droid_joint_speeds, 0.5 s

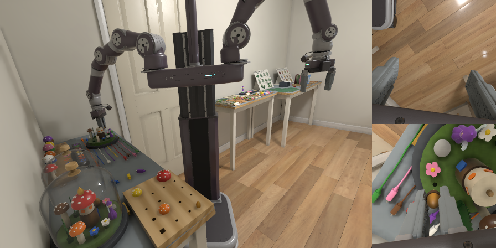R joints 111 74 24 47 -1 36 -24, -120 -639 864, 0 2 -100, 100 5 0, 19. L joints 89 24 29 102 0 25 -89, 66 545 1058, 0 0 -100, 0 100 0, 94. Torso joints 879. Base. Camera 879 25 1199, -94 -10 -32, -8 99 -8

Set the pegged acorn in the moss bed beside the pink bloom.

[0.00, -0.05, 0.53, -0.69, 0.00, 0.20, 0.00, 0.85, 0.00, 0.02, -0.04, 0.02, 0.00, -0.01, 0.00, 0.00, -0.001, 0.000, 0.000, 0.000]
